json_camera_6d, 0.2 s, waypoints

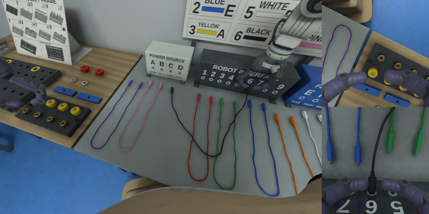R 355 -75 495, 0 59 80, -95 -25 18, 16, tips 0 -17 130, 0 15 131. L -325 -4 303, 0 60 80, -98 15 -11, 22, tips 0 19 130, 0 -19 130. Base. Camera 416, 0 -60 -80
{"right": {"position": [0.355, -0.075, 0.495], "rotation": [-0.308, 0.765, -0.565, -0.951, -0.250, 0.180], "gripper": 0.016, "thumb": [0.000, -0.017, 0.130], "index": [0.000, 0.015, 0.131]}, "left": {"position": [-0.325, -0.004, 0.303], "rotation": [0.181, 0.790, -0.586, -0.984, 0.145, -0.108], "gripper": 0.022, "thumb": [0.000, 0.019, 0.130], "index": [0.000, -0.019, 0.130]}, "base": [0.000, 0.000, 0.000]}

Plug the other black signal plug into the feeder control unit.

{"right": {"position": [0.309, -0.083, 0.484], "rotation": [-0.283, 0.772, -0.569, -0.959, -0.225, 0.172], "gripper": 0.023, "thumb": [0.000, -0.020, 0.130], "index": [0.000, 0.019, 0.131]}, "left": {"position": [-0.325, -0.004, 0.302], "rotation": [0.181, 0.790, -0.586, -0.984, 0.146, -0.107], "gripper": 0.022, "thumb": [0.000, 0.019, 0.130], "index": [0.000, -0.019, 0.130]}, "base": [0.000, 0.000, 0.000]}
